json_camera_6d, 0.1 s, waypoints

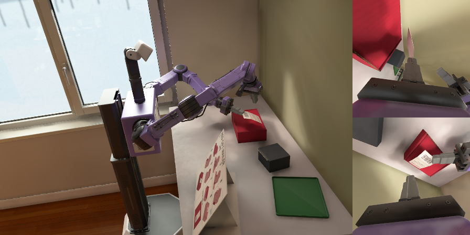R 409 -91 1573, 36 63 68, -75 -23 61, 0. L 369 -28 1712, 79 41 -45, 13 -84 -53, 0. Base. Camera 1825, -13 -86 -49
{"right": {"position": [0.409, -0.091, 1.573], "rotation": [-0.549, 0.739, -0.391, -0.753, -0.234, 0.615], "gripper": 0.000}, "left": {"position": [0.369, -0.028, 1.712], "rotation": [0.598, -0.358, 0.717, 0.133, -0.838, -0.529], "gripper": 0.000}, "base": [0.000, 0.000, 0.000]}

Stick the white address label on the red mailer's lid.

{"right": {"position": [0.409, -0.091, 1.572], "rotation": [-0.538, 0.743, -0.398, -0.757, -0.219, 0.615], "gripper": 0.000}, "left": {"position": [0.370, -0.057, 1.762], "rotation": [0.630, -0.365, 0.685, 0.116, -0.828, -0.548], "gripper": 0.000}, "base": [-0.001, 0.000, 0.000]}
